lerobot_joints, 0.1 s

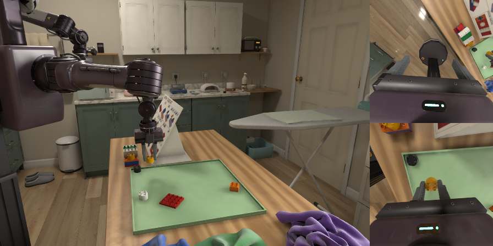R joints 92 89 -107 128 -78 -10 -96, 315 -356 88, 0 -1 -100, 70 -72 0, 30. L joints 163 19 -128 119 -48 55 -173, 370 66 370, 0 0 -100, 0 -100 0, 110. Torso joints 740. Base. Camera -440 -956 497, 84 48 -27, 49 -87 -1
{"right_j1.pos": 92.0, "right_j2.pos": 89.2, "right_j3.pos": -107.4, "right_j4.pos": 127.9, "right_j5.pos": -77.8, "right_j6.pos": -9.8, "right_j7.pos": -96.4, "right_grip.pos": 28, "left_j1.pos": 162.9, "left_j2.pos": 19.0, "left_j3.pos": -127.8, "left_j4.pos": 118.7, "left_j5.pos": -48.5, "left_j6.pos": 55.4, "left_j7.pos": -172.7, "left_grip.pos": 100, "t1.pos": 739.7, "forward.pos": 0.0, "left.pos": 0.0, "turn_left.pos": 0.0}

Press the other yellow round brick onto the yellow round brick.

{"right_j1.pos": 93.3, "right_j2.pos": 80.0, "right_j3.pos": -107.6, "right_j4.pos": 129.1, "right_j5.pos": -78.2, "right_j6.pos": -8.6, "right_j7.pos": -88.2, "right_grip.pos": 20, "left_j1.pos": 162.9, "left_j2.pos": 19.0, "left_j3.pos": -127.9, "left_j4.pos": 118.7, "left_j5.pos": -48.4, "left_j6.pos": 55.4, "left_j7.pos": -172.7, "left_grip.pos": 100, "t1.pos": 739.7, "forward.pos": 0.0, "left.pos": 0.0, "turn_left.pos": 0.0}
